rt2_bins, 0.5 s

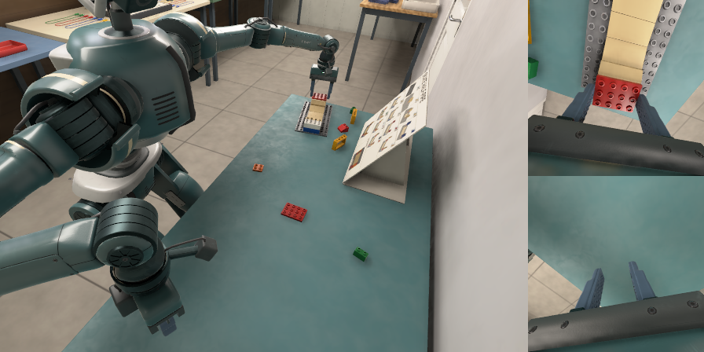R 268 -422 151, 0 0 -100, 77 -64 0, 39. L 463 641 61, 1 0 -100, -100 5 -1, 63. Base. Camera 445 -596 632, -12 74 -66, 98 21 5

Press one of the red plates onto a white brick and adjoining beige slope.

0 128 128 128 128 128 128 165 128 128 128 127 129 128 129 128 128 128
